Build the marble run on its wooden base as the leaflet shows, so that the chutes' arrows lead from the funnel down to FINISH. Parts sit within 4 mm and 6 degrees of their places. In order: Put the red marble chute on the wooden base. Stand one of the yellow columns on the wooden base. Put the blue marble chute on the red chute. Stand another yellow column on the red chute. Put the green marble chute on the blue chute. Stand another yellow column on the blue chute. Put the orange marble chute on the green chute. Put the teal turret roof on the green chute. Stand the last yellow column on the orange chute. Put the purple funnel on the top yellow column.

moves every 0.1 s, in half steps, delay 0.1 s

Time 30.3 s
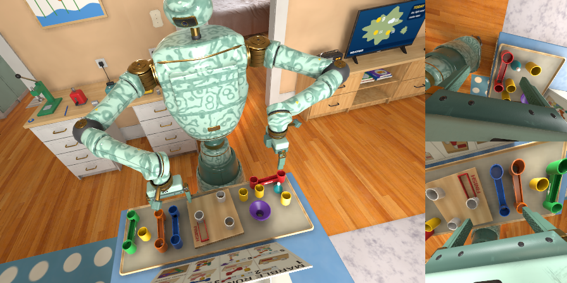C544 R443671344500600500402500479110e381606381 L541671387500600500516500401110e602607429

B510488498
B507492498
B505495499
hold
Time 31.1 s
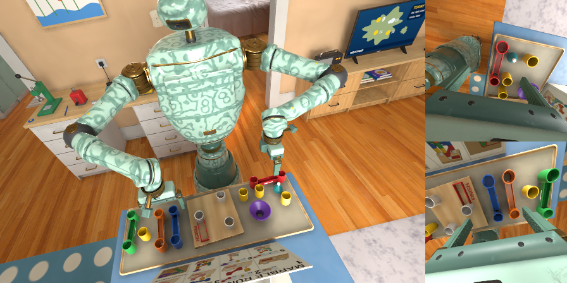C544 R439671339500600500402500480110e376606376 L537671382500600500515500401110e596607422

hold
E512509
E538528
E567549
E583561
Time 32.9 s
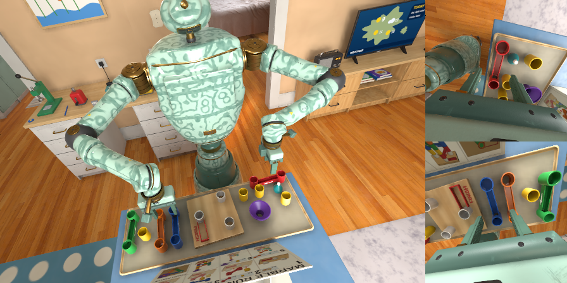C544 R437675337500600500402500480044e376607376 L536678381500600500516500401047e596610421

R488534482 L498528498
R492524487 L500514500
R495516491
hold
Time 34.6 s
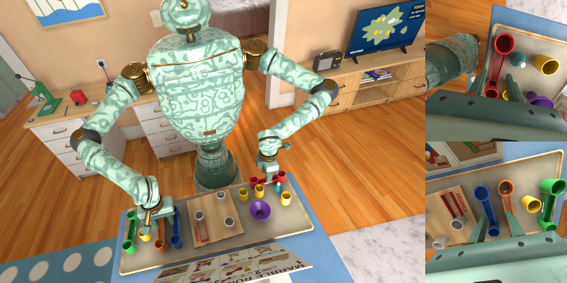C544 R435683333500600500402500479041e378611376 L533692379500600500517500402041e591618419

L500526500
L500518502
L500514500
L500512502
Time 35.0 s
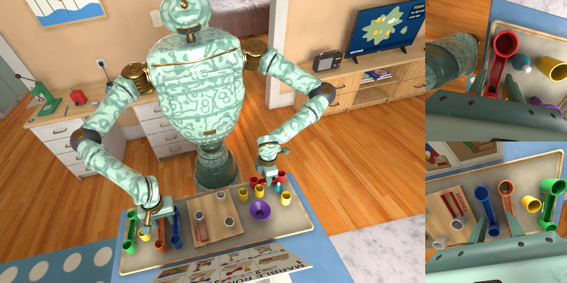C544 R435683333500600500402500479041e378611376 L533697379500600500517500402041e590622419

L500508502
hold
hold
L500498500500500502460
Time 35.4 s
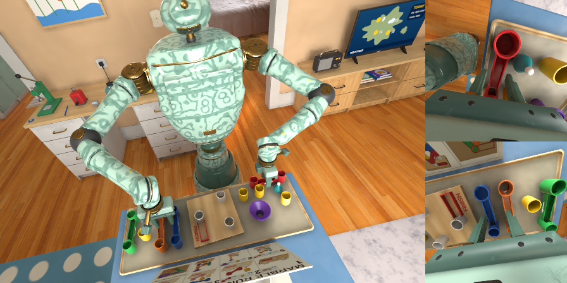C544 R435683333500600500402500479041e378611376 L533699379500600500517500402041e589623420

hold
L500498500500500500500
hold
hold
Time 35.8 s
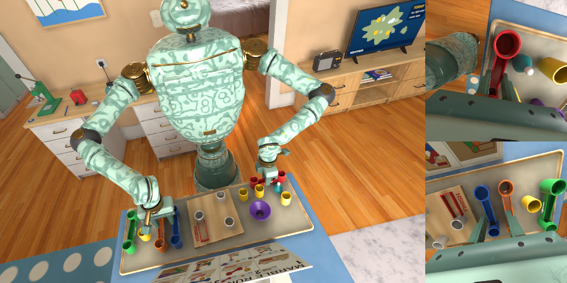C544 R435683333500600500402500479041e378611376 L533699379500600500517500402023e590623420

hold
L500486502
L500466502
L500438500
L496420497
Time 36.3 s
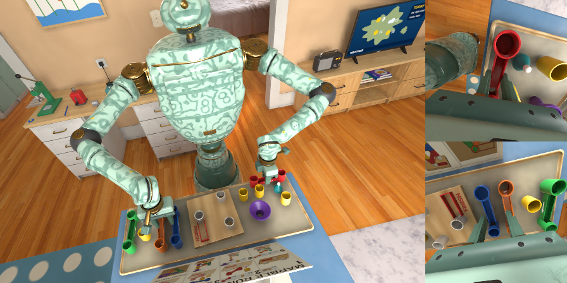C544 R435683333500600500402500479041e378611376 L533696379500600499517499402023e590621420

L479424479502506500500
L457438458502512498500
L436464437500516498500
L423486427500518500500
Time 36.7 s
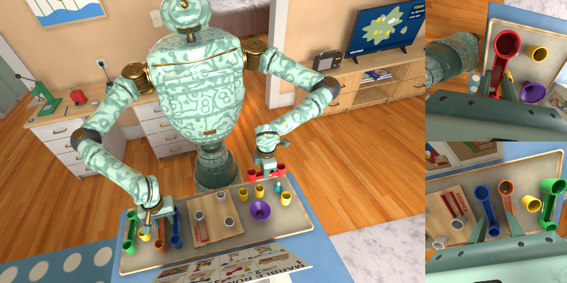C544 R435682333500600500402500479041e378611376 L529681375500600500513500401023e588614414

L420496422500518500500
L420496422498518500500
L418498422496520499500
L416498422496520499500
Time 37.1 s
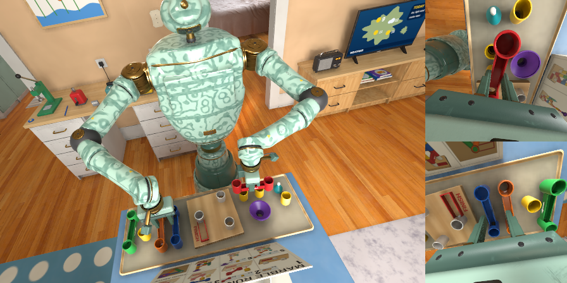C544 R435683333500600500402500479041e378611376 L512679359500600501500501400023e571614399

L416496420498520500500
L418496420498520502500
L420496420496518501500
L423496425496518499500
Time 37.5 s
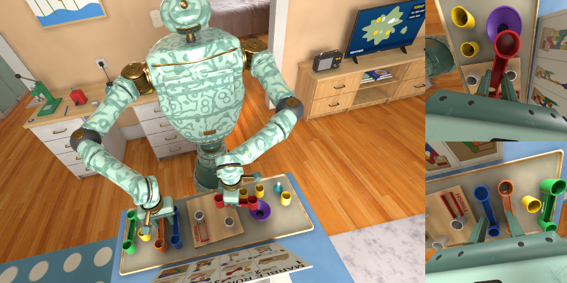C544 R435683333500600500402500479041e378611376 L495679342500600501486501401023e548615390

L434498436496516499500
L447502448496512499500
L465506463496508501500
L481510479
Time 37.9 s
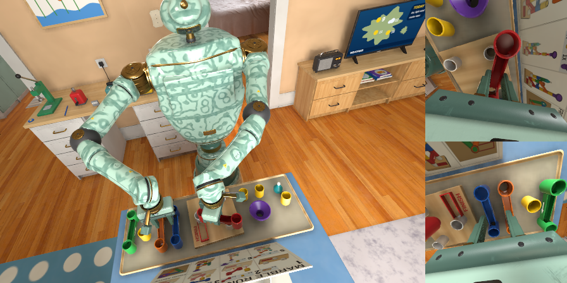C544 R435683333500600500402500479041e378611376 L481679329500600501474501403023e520613389

L493508489498502500500
hold
hold
hold
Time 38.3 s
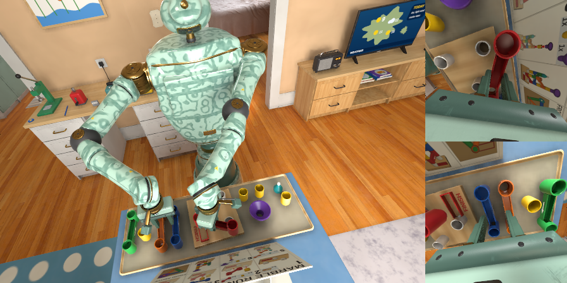C544 R435683333500600500402500479041e378611376 L478681327500600500472500404023e506611392

hold
L499502508
L496504518
L494508527
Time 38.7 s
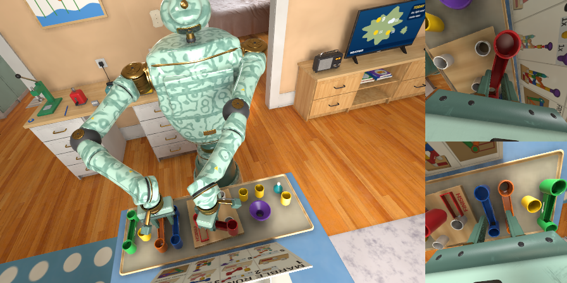C544 R435683333500600500402500479041e378611376 L478681327500600500472500404023e508611391

L493508537500500502500
L490510543
L490510543
L491512533
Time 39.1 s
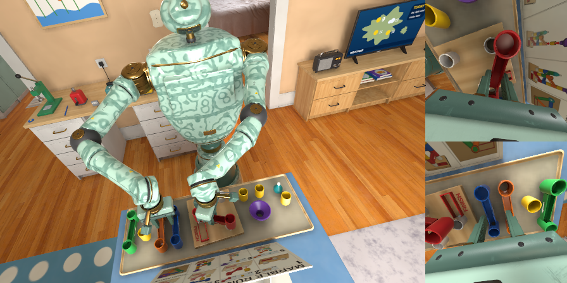C544 R435683333500600500402500479041e378611376 L476682333500600499472499404023e522616390

L493514523500498502500
L496512512
L499512504
L500512500
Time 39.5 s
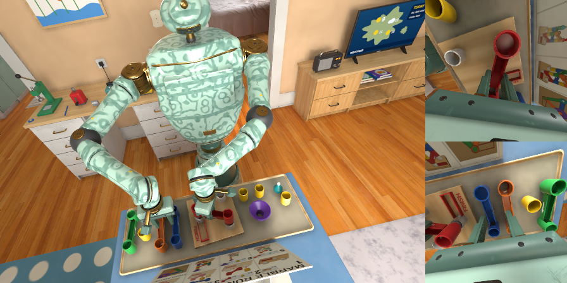C544 R435683333500600500402500479041e378611376 L475685339499600499473498404023e526619390

L500512500
L500512502
L500510502
L500508502
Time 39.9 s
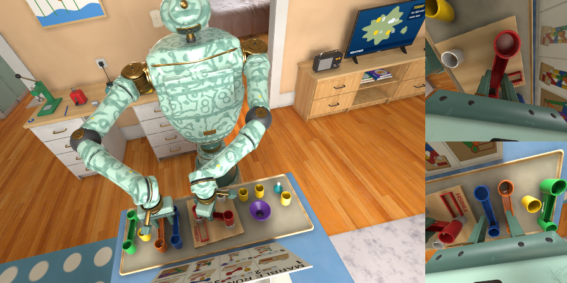C544 R435683333500600500402500479041e378611376 L475688339499600499473499404023e525620391

L500506502
L500506502
hold
hold
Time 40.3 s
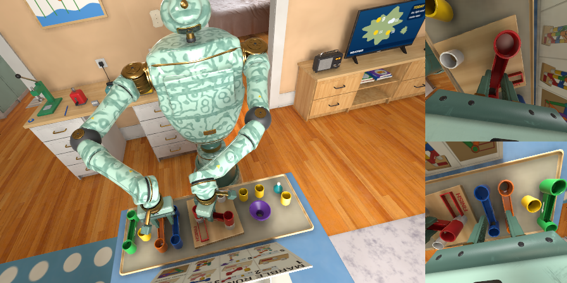C544 R435682333500600500402500479041e378611376 L475689339499600499473499404023e525621391

L500506502500500500517
hold
hold
hold
